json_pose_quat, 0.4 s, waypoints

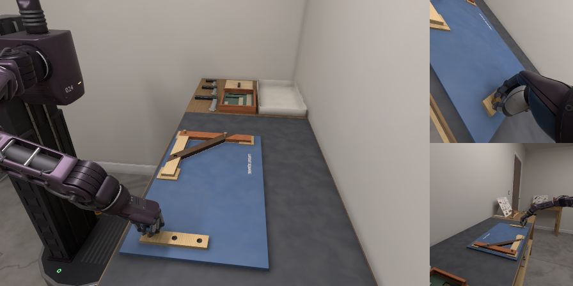R 521 -432 905, 0 0 -100, 94 35 0, 6, tips 13 29 104, 20 48 106, 5 46 105, -8 34 52, -18 33 47. Base. Camera 723 -835 1406, -10 85 -52, 99 12 1
{"arm": {"position": [0.521, -0.432, 0.905], "rotation": [0.002, 0.570, 0.822, 0.000], "gripper": 0.006, "thumb": [0.013, 0.029, 0.104], "index": [0.020, 0.048, 0.106], "middle": [0.005, 0.046, 0.105], "ring": [-0.008, 0.034, 0.052], "little": [-0.018, 0.033, 0.047]}, "base": [0.000, 0.000, 0.000]}

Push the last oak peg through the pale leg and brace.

{"arm": {"position": [0.520, -0.427, 0.925], "gripper": 0.000, "thumb": [0.013, 0.034, 0.103], "index": [0.019, 0.045, 0.105], "middle": [0.005, 0.044, 0.105], "ring": [-0.008, 0.035, 0.051], "little": [-0.018, 0.034, 0.046]}}
